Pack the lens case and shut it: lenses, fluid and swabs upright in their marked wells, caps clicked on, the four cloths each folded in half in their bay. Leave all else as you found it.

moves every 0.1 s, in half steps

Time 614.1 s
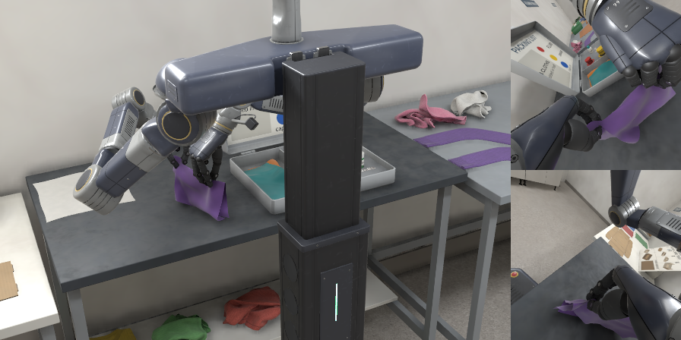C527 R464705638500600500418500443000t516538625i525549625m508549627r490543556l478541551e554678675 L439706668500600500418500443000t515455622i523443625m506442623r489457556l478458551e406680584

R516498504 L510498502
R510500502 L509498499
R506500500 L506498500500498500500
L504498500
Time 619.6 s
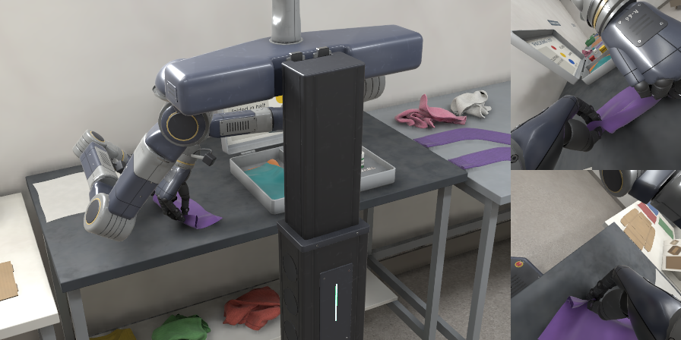C527 R444725628517598512420520444000t516538625i525549625m508550627r490543556l478541551e526675670 L422723659517598512421521442000t515455622i523443625m506442623r489457556l478458551e414690569

R503498499
Rm497488493r499500500
Rt501517494i497495498m497492495r499499502l500499501
R503498499499500502500t500509497i498500499m499499497r500499503l501498505
R503498499498500506500t500497499i500511501m502509499r500498508
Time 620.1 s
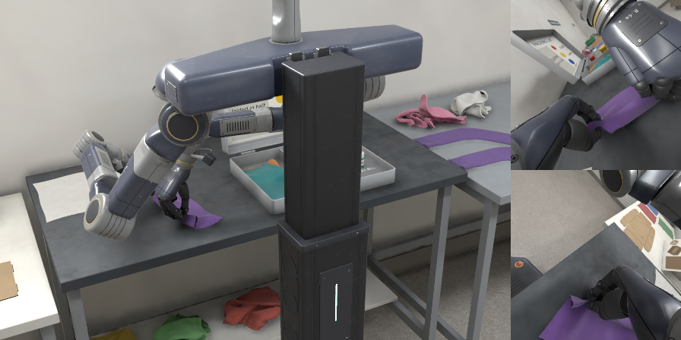C527 R444725628516598511420520443000t515540625i524550626m505549626r490542558l478540552e526675670 L422723659517598512421521442000t515455622i523443625m506442623r489457556l478458551e414690569

R503498497495502507500t500500499i500505500m502506499r500499505l500499504
R505498498495502507500t499490500i500511499m501512499l500500502
R503498499497502507500t500495500i500503499m501505500r500500502l500500502
R503500499497502507500t500491500i500508499m500509500r500500502
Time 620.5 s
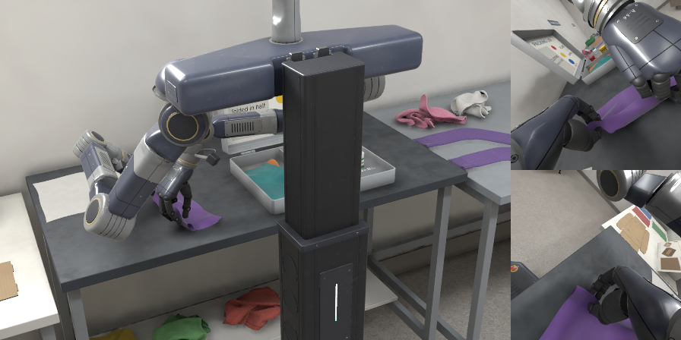C527 R444725628511599508418514444011t515534624i524560625m507560625r490541563l478539557e529677670 L422723659517598512421521442000t515455622i523443625m506442623r489457556l478458551e414690569

R504500500495500507500t500496500i500503500m500503500r500500502l501500502e516504504
R504498500495500507500t500493500i500507500m500507500r500500502
R504498500495500507500t500496500m500504500l500500502
R503498497494500508500t500493500i500507500m500506500l500500501
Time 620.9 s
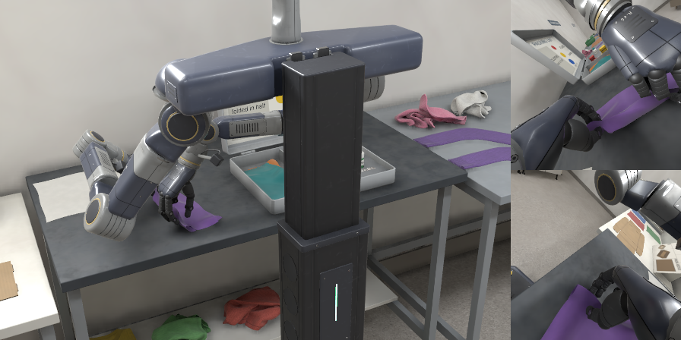C527 R444725627506600504418508444024t515528624i524566625m507567625r490541565l479539559e533679670 L422723659517598512421521442000t515455622i523443625m506442623r489457556l478458551e414690569

R503498499494500508500t500496500i500504500
R504498500497500507500t500495500i500505500m500505500
R504500500498500506500t500496500
hold
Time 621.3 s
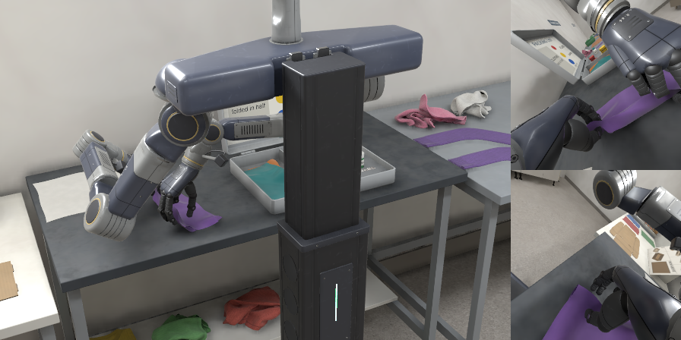C527 R445725627501600501417501444035t515522624i524572625m507572625r490541566l478539559e537681670 L422723659517598512421521442000t515455622i523443625m506442623r489457556l478458551e414690569

R503500499499500502500
hold
hold
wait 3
R501498498
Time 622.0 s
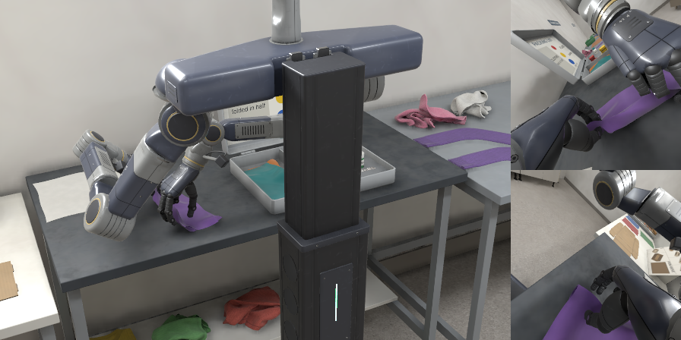C527 R444725627500600501417500444037t515521624i524573625m507573625r490541566l478539559e537681669 L422723659517598512421521442000t515455622i523443625m506442623r489457556l478458551e414690569

R499500497497500501500
R499502497
R499504497t500501500i500501500
R497504497t501505500i500499500m500499500
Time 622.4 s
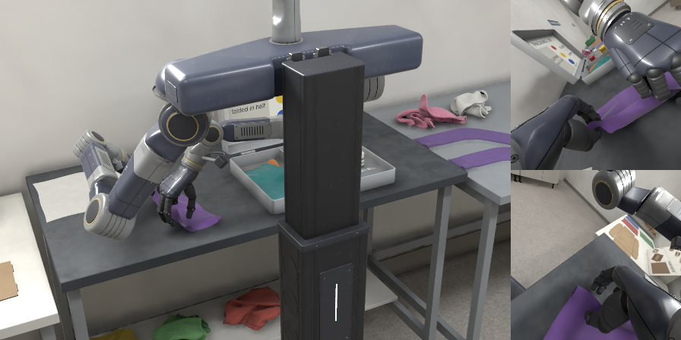C527 R444726627500600499417500444037t515521624i524573625m507573625r490541566l478539559e537682669 L422723659517598512421521442000t515455622i523443625m506442623r489457556l478458551e414690569

R498504495t500501500
R498506495t501505499m500498500
R498506495t500499500i500499500
R500506496t500503500
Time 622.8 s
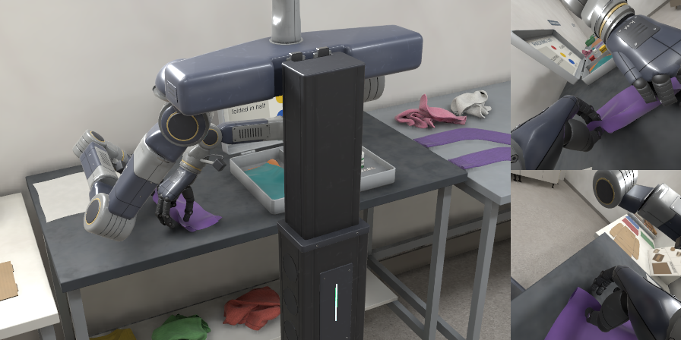C527 R443727626500600499417500444032t515525624i524572625m507571625r490541566l478539559e536682668 L422723659517598512421521442000t515455622i523443625m506442623r489457556l478458551e414690569

R501506498t500498501i500499501
R501506498t500503500i500499500m500498500
R501506498t500498500i500499500m500500501
hold
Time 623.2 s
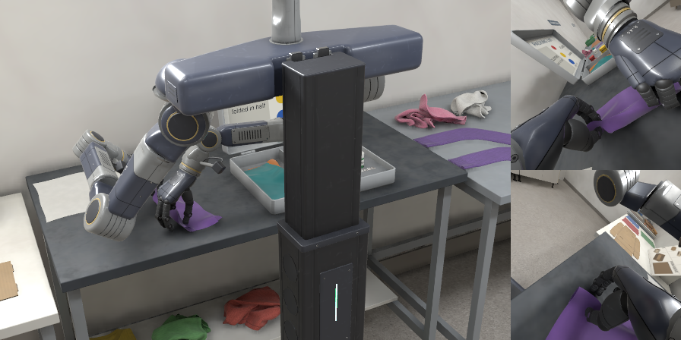C527 R442729626500600499417500444031t515525624i524570625m507570625r490541566l478539559e535682668 L422723659517598512421521442000t515455622i523443625m506442623r489457556l478458551e414690569

R503502499m500501500
hold
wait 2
R504498500t500504500i500496500m500495500
R506498500
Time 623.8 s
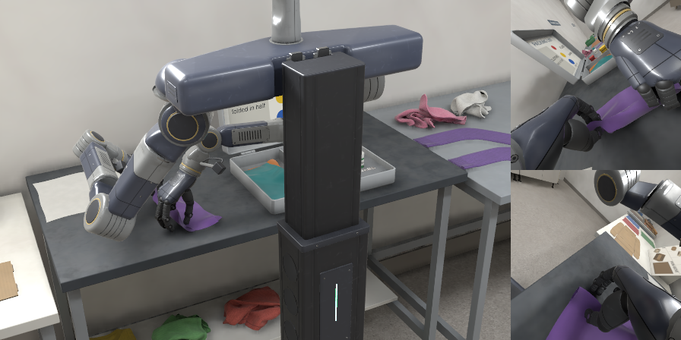C527 R442729626500600499417499444031t515524624i524570625m507570625r490541566l478539559e536683668 L422723659517598512421521442000t515455622i523443625m506442623r489457556l478458551e414690569

R507500503t500504500i500496500
R507500503t500503500i500496500m500495500
R506500500t500503500i500496500m500495500
R506500500t500503500i500496500
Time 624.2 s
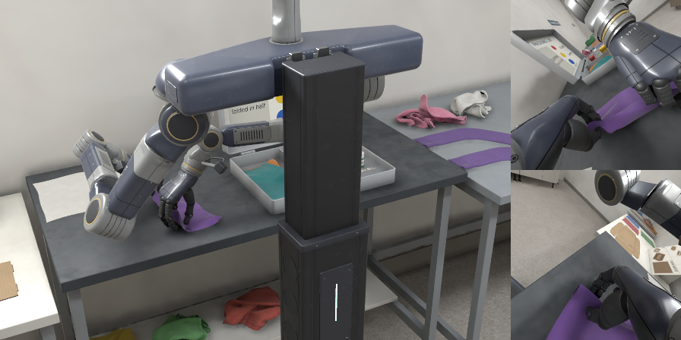C527 R443729626500600499417499444021t515528624i524564625m507563625r490541566l478539559e537683668 L422723659517598512421521442000t515455622i523443625m506442623r489457556l478458551e414690569

R506498500t500503500i500496500m500495500
R506498500t500503500i500496500m500495500
R507500503t500503500i500496500m500495500
R507500503t500504500i500495500m500495500
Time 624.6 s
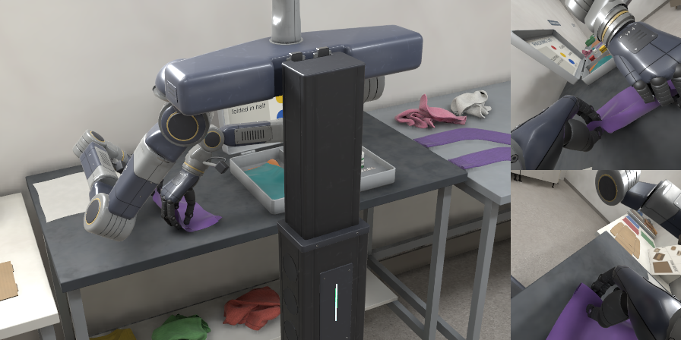C527 R444729627500600499417499444012t515532624i524560625m507557625r490541566l478539559e538683668 L422723659517598512421521442000t515455622i523443625m506442623r489457556l478458551e414690569

R506498500t500504500i500495500m500495500
R506498500t500504500i500495500m500495500
Rt500504500i500495500m500495500
Rt500504500i500495500m500495500
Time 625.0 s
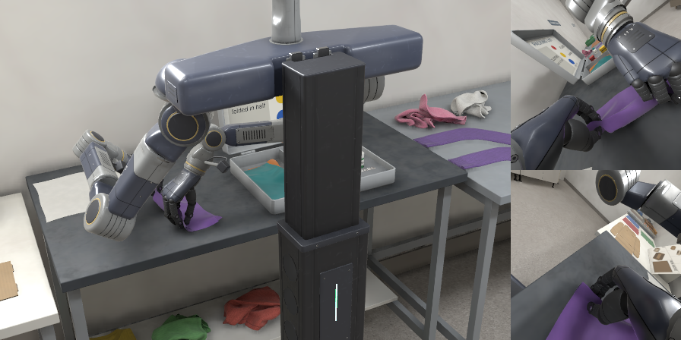C527 R445729627500600499417500444002t515536624i524554625m507552625r490541566l478539559e539683668 L422723659517598512421521442000t515455622i523443625m506442623r489457556l478458551e414690569

Rt500504500i500495500m500495500
Rt500505500i500494499
Rt500506500
Rt500506498i499496499m499495498
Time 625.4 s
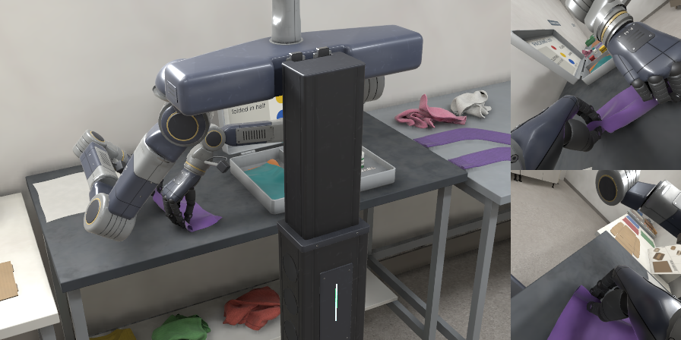C527 R445729627500600499417499444000t516536626i525550626m507550627r490541566l478539559e539683668 L422723659517598512421521442000t515455622i523443625m506442623r489457556l478458551e414690569

Rt500515495i497493497m498492496r500500498l501500499
Rt501522492i496489496m498488494r500500497l501500497
Rt502524491i496489495m498488493
Rr500500497
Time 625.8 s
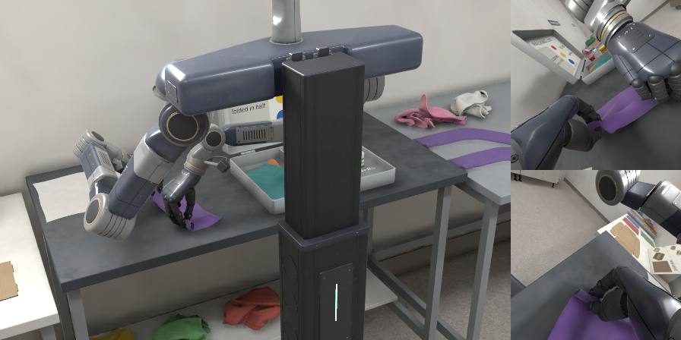C527 R445729628500600499417500444000t516536625i525549625m509550627r490541563l479539557e539683668 L422723659517598512421521442000t515455622i523443625m506442623r489457556l478458551e414690569

Rr500500497l501500498
Rl501500498
Rr500500497l500500498
R504492500l500500498 L506492500499500502500
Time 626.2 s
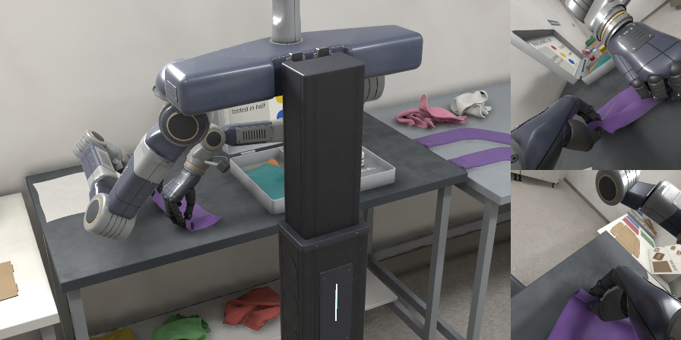C527 R445729628500600499417500444000t516537625i525549625m509550627r490540560l479539554e539683668 L422723659517598512421520442000t515455622i523443625m506442623r489457556l478458551e414690569

R508482501r500501497l500500498 L510482502498500506500
R510472502i496490496l500501498 L514472504495502507500
R512466503500502500500r500501498 L519464506494504508500
R516462504r500501498l500501499e506486516 L522462509493504510500
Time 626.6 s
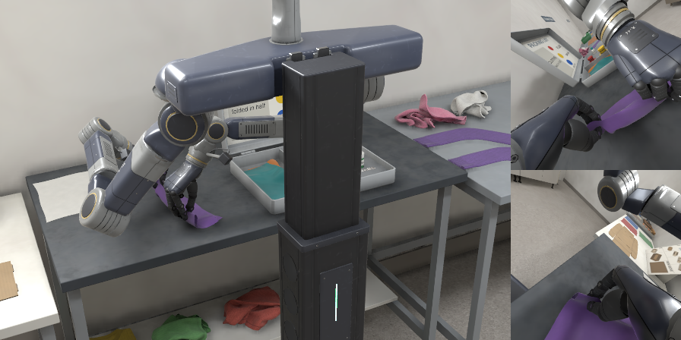C527 R447722628500600499417499444000t516537625i524548625m508549627r490541557l479540552e539682669 L425716660511599508419514443000t515455622i523443625m506442623r489457556l478458551e412688571

R517458505502502501500l500501499 L522460509494504508500
R517458505500504500500r499501499 L525460508495504507500e478476521
R517458505500504500500r499501499l500501499 L525460508496504505500e480476522
R517458505500504500500 L527462509498504506500e483478525
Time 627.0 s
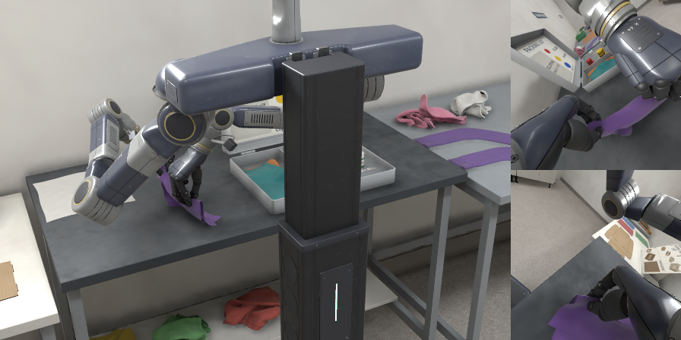C527 R450713629499600500416499446000t516537625i524548625m508549627r490542556l478541551e541679672 L429708662506600504417507445000t515455622i523443625m506442623r489457556l478458551e407683576

R519458506500504500500 L528462510498504506500
R521460507500504500500 L528464510498504506500
R524462506500504500500 L530464511498504504500
R525462508500504500500 L530466511497506501500
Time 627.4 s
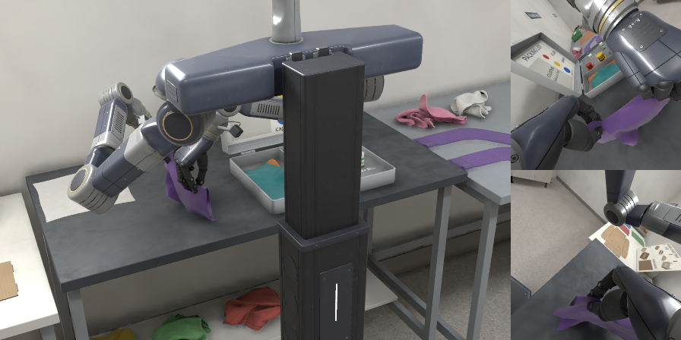C527 R455704631499600500414499449000t516537625i524548625m508549627r490543556l478542551e544677675 L435700665503600502415504448000t515455622i523443625m506442623r489457556l478458551e404679581

R525462508500504500500 L532466511497506501500
R527464509501504498500 L531466513499504502500
R528466510501504498500 L533468514501504503500
R530466511500504500500 L536472513499506502500
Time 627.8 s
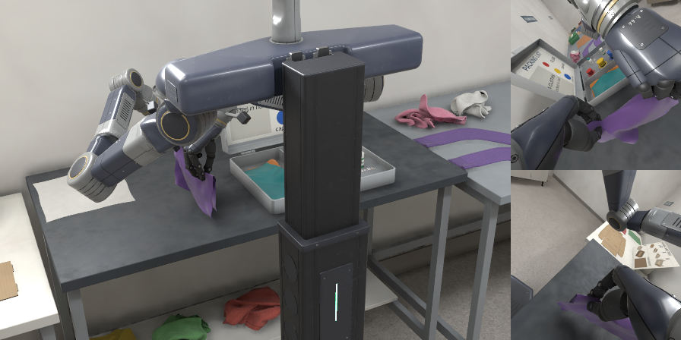C527 R460697634500600500412500452000t516537625i524548625m508549627r490543556l478542551e547675677 L442693668501600501412502452000t515455622i523443625m506442623r489457556l478458551e403674588

R532468511500504500500 L538474514499506502500
R534474512500504500500e527490509 L537478516e498478532
R534480512e529492508 L537480516500502500500
R536482513500502500500 L538482514500502500500
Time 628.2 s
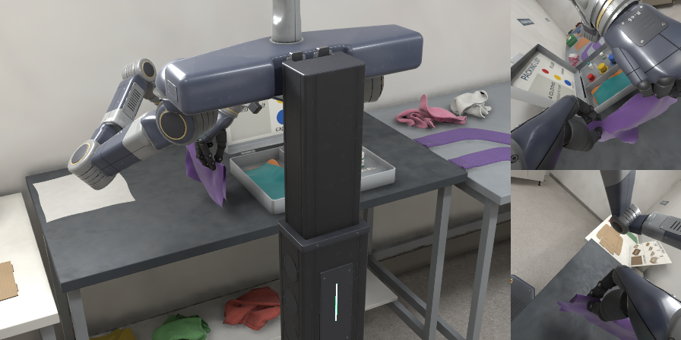C527 R467691637499600500411499454000t516537625i524548625m508549627r490543556l478542551e553674679 L450688671501600500411501454000t515455622i523443625m506442623r489457556l478458551e402670596

R538482514 L539484515
R539484515 L541486515
R539486515 L541488515500502500500
R535490515500502500500 L537490516
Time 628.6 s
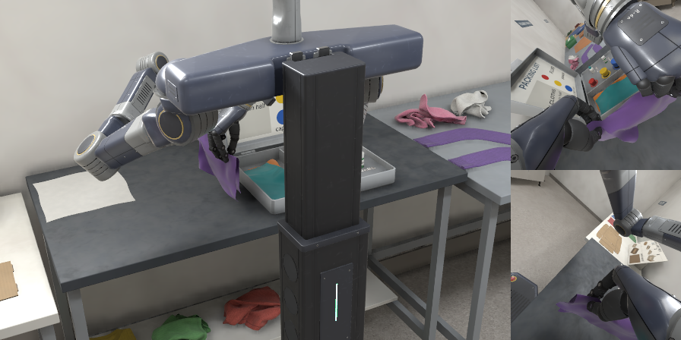C527 R476688640499600500411499455000t516537625i524548625m508549627r490543556l478542551e560674678 L458685675501600500411501455000t515455622i523443625m506442623r489457556l478458551e404668603

R531494513 L531492513
R525496508 L523496508
R516498504 L514498504
L506498500
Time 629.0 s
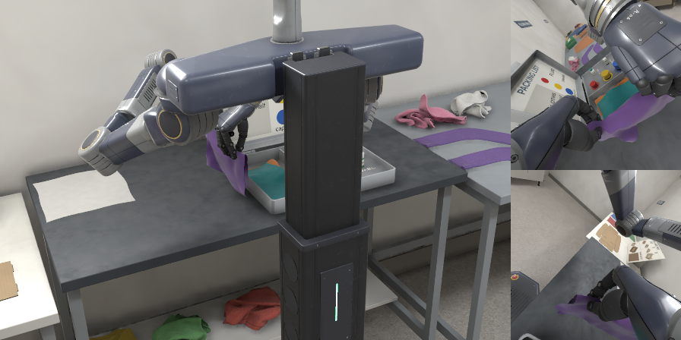C527 R480687643499600500410499456000t516537625i524548625m508549627r490543556l478542551e566675677 L463685677501600500411501455000t515455622i523443625m506442623r489457556l478458551e406667607

hold
hold
R501498498
hold
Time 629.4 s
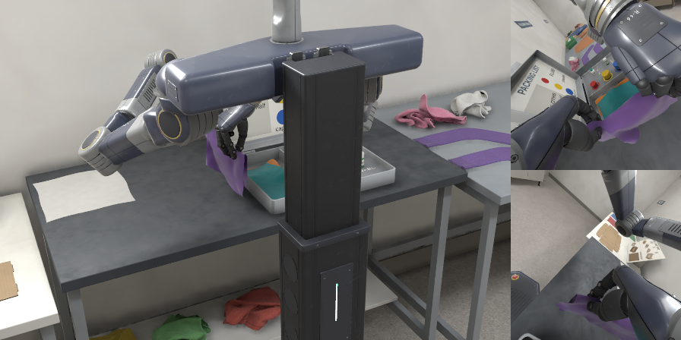C527 R480687643499600500410499455000t516537625i524548625m508549627r490543556l478542551e566675677 L463685677501600500411501455000t515455622i523443625m506442623r489457556l478458551e406667607

hold
hold
hold
hold
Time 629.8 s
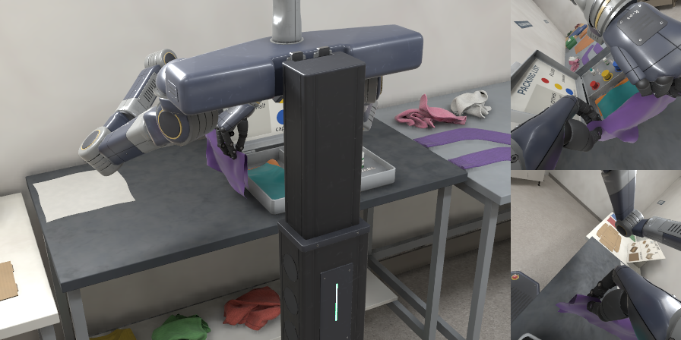C527 R480687643499600500410499455000t516537625i524548625m508549627r490543556l478542551e566675677 L463685677501600500411501455000t515455622i523443625m506442623r489457556l478458551e406667607

hold
hold
R505500498 L504500500
R509498499 L507500503
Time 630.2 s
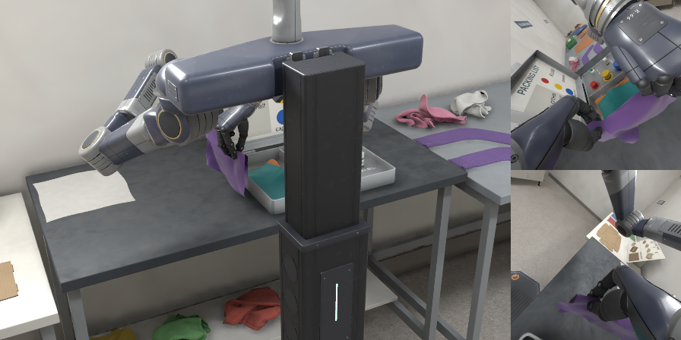C527 R481687643499600500410499455000t516537625i524548625m508549627r490543556l478542551e566675677 L463685677501600500411501455000t515455622i523443625m506442623r489457556l478458551e406667607

R514498504 L512498507
R517498505 L515498511
R520498504 L517498511
R520496504 L515498511
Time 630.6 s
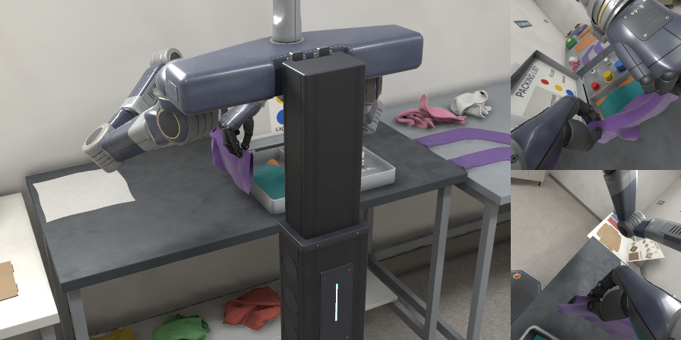C527 R484687644499600500410499455000t516537625i524548625m508549627r490543556l478542551e570676676 L466685680501600500411501455000t515455622i523443625m506442623r489457556l478458551e408666610

R516496504501500498500e514494502 L514498508
R514498504e514494502 L512500507
R511500500 L508500506
R507500499 L505500504
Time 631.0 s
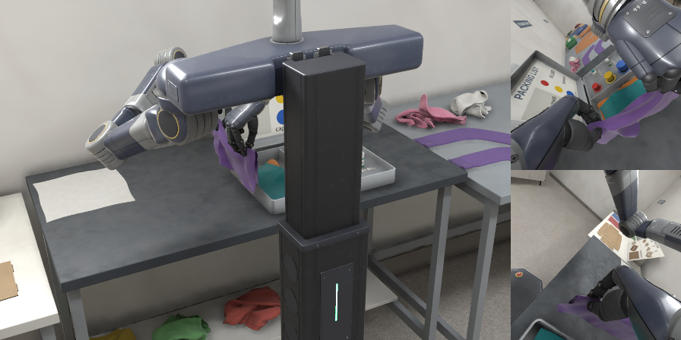C527 R487687645500600500411500455000t516537625i524548625m508549627r490543556l478542551e573675675 L469685682501600500411501455000t515455622i523443625m506442623r489457556l478458551e409665612

R505498498 L502498501
hold
hold
hold
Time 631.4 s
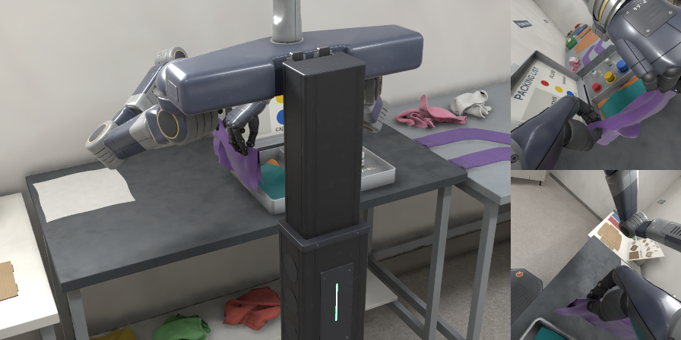C527 R487687646500600500410500455000t516537625i524548625m508549627r490543556l478542551e573675675 L469685682501600500411501455000t515455622i523443625m506442623r489457556l478458551e409665612

hold
hold
hold
hold
hold
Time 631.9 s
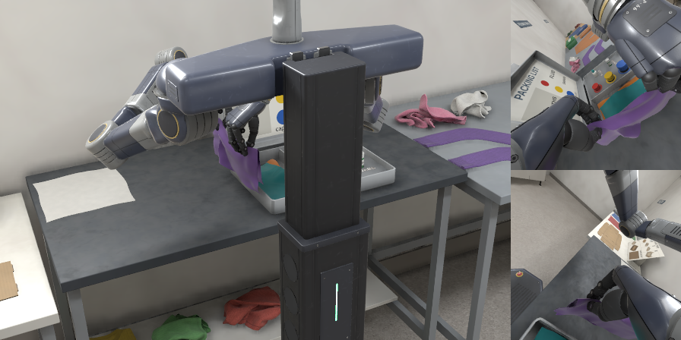C527 R487687646500600500410500455000t516537625i524548625m508549627r490543556l478542551e573675675 L469685682501600500411501455000t515455622i523443625m506442623r489457556l478458551e409665612

hold
hold
R506500500 L508498501500502500500
R516498504500502500500 L517498505
R525498508 L527498509e509486521
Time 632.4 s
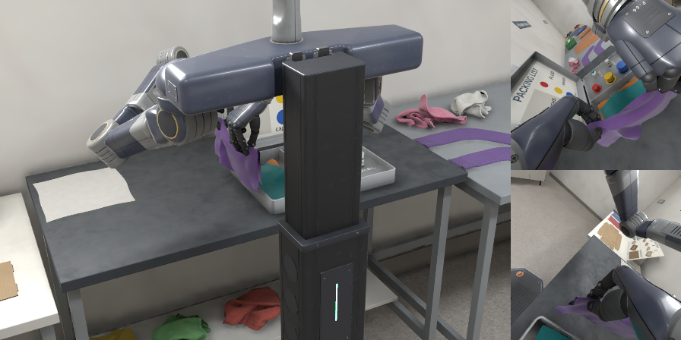C527 R489687646500600500410500456000t516537625i524548625m508549627r490543556l478542551e575676674 L470685683501600500410501456000t515455622i523443625m506442623r489457556l478458551e410665614

R532498511 L534498512501500503500
R535498515500502500500 L538498514501502503500
R537498516 L539498516
R539498516 L539498516
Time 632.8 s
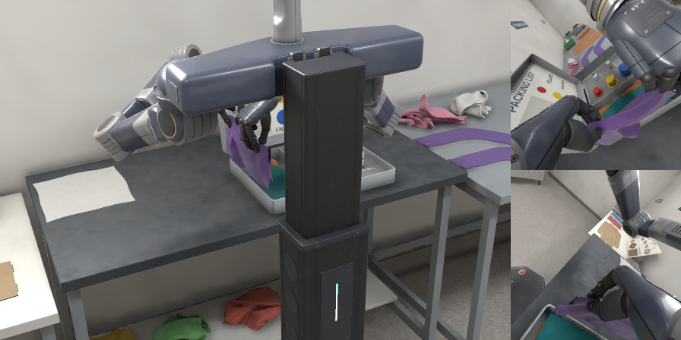C527 R496686650500600500410500457000t516537625i524548625m508549627r490543556l478542551e582677670 L478685686499600500410500457000t515455622i523443625m506442623r489457556l478458551e413662619

R539500516499502497500 L539500516500502500500
R539500516 L541500515
R537500516500500500500e534502475 L541500517
R537502516e535502474 L539500516
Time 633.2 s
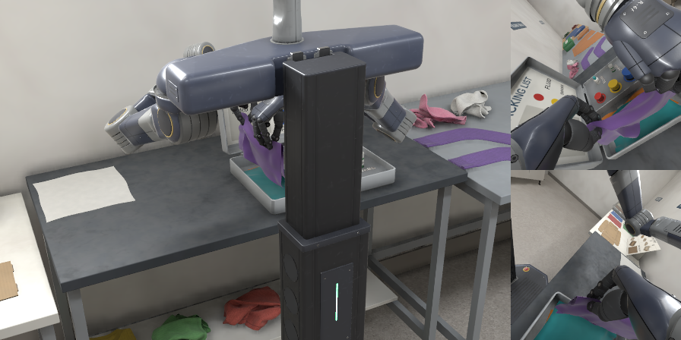C527 R505686654500600499409500458000t516537625i524548625m508549627r490543556l478542551e590678664 L487685691499600500409499458000t515455622i523444625m506442623r489457556l478458551e419661625

R538504514 L539502515
R538504514 L539504516
R537504516 L539504516
R537506516 L537504516
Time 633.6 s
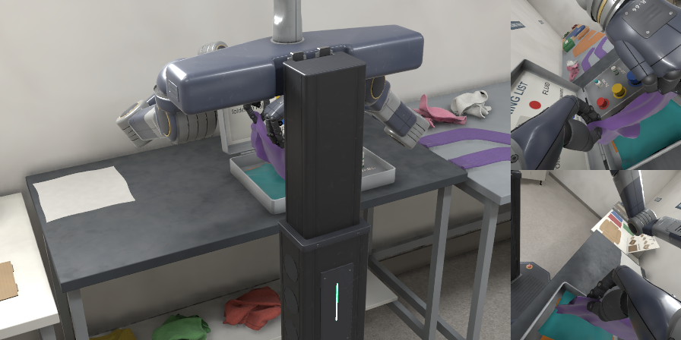C527 R513687658500600500410500457000t516537625i524548625m508549627r490543556l478542551e596680657 L496686695499600500409499458000t515455622i523444625m506442623r489457556l478458551e425659630

R535506515 L537506516e525488519
R535510515 L538510514
R538512514501502498500 L538514514
R536516513e521504465 L535518515
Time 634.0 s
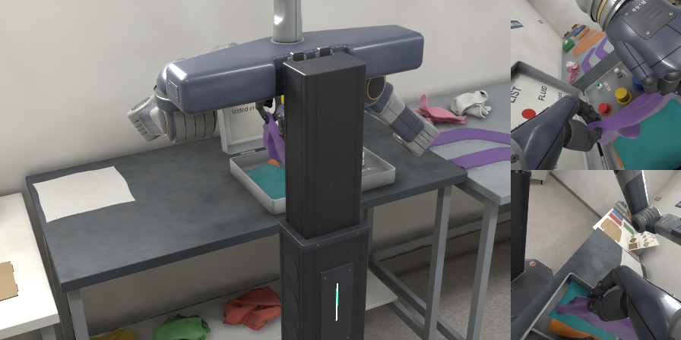C527 R522690662500600500409500458000t516537625i524548625m508549627r490543556l478542551e601682650 L505688699499600500409499458000t515455622i523444625m506442623r489457556l478458551e432658634

R530520511e526494470 L529522512
R520522509e525492476 L521524507500502500500
R512522503500502500500e519494482 L514522504
R506518500 L508518501
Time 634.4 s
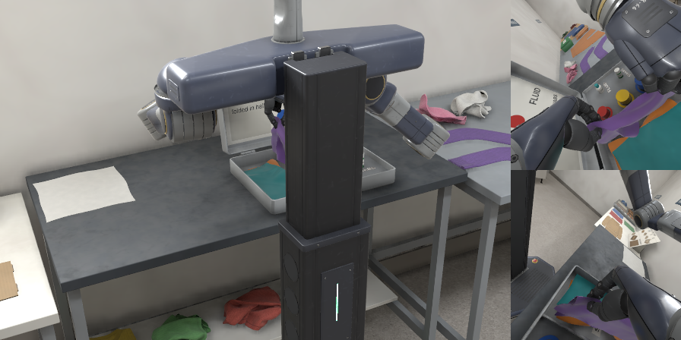C527 R527695664500600499409500459000t516537625i524548625m508549627r490543556l478542551e606681644 L510694701499600500409499459000t515455622i523444625m506442623r489457556l478458551e437658636

R503514499 L504514500
hold
L499500497
hold
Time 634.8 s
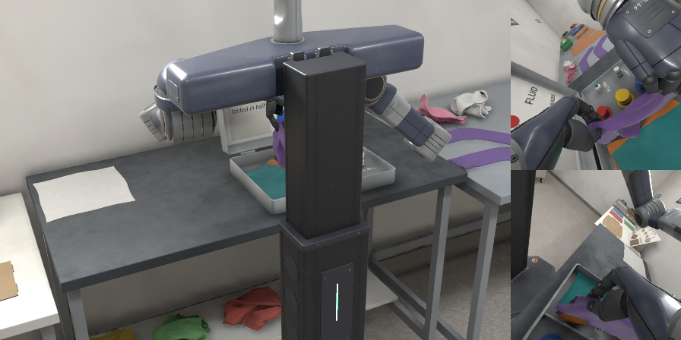C527 R527697665500600499409500459000t516537625i524548625m508549627r490543556l478542551e606681642 L511696702499600500409499459000t515455622i523444625m506442623r489457556l478458551e438659636

hold
hold
hold
R495498496 L497498497
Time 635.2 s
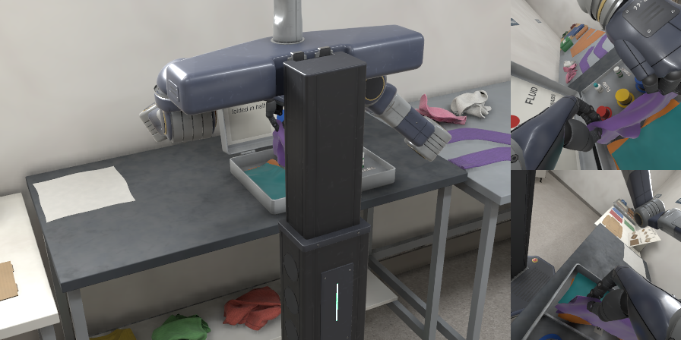C527 R527697665500600499409500459000t516537625i524548625m508549627r490543556l478542551e606681642 L511696702499600500409499459000t515455622i523444625m506442623r489457556l478458551e437659636

hold
hold
hold
hold
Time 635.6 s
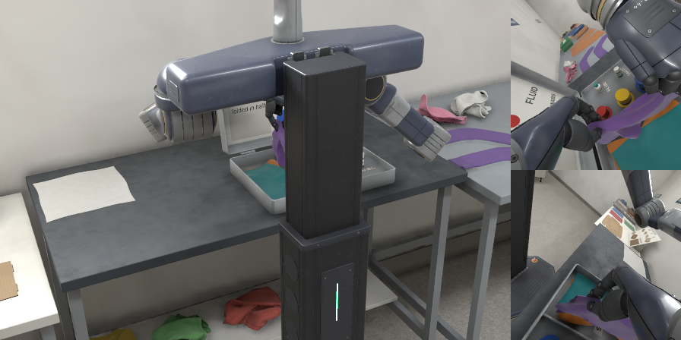C527 R527697665500600499409500459000t516537625i524548625m508549627r490543556l478542551e606681643 L511696702499600500409499459000t515455622i523444625m506442623r489457556l478458551e437659636

hold
hold
hold
hold
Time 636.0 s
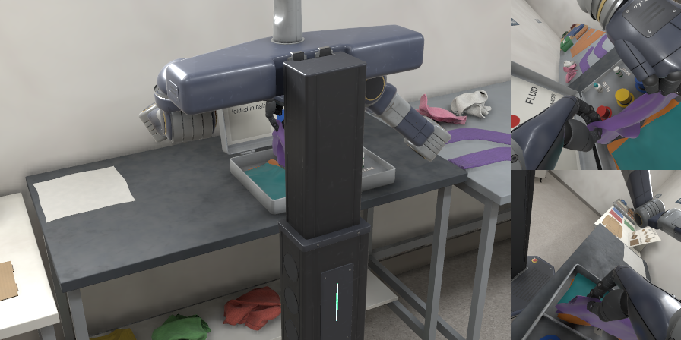C527 R527697665500600499409500459000t516537625i524548625m508549627r490543556l478542551e606681643 L511696702499600500409499459000t515455622i523444625m506442623r489457556l478458551e437659636

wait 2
R497502497 L495500496
R495506496 L493502495501502498500
R492508494 L492506494
R490510493502502501500 L491506492
